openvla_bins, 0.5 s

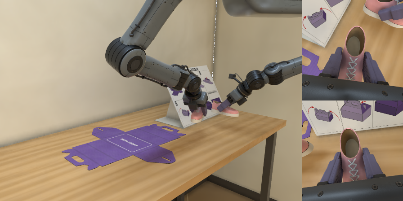R 347 34 1337, -55 60 59, 62 -18 76, 42. L 217 50 1242, 31 60 74, 88 11 -46, 43. Base. Camera 450, 0 -97 -24

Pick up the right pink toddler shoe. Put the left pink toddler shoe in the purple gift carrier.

127 126 118 128 195 144 89 116 121 129 129 60 111 91 128 128 128
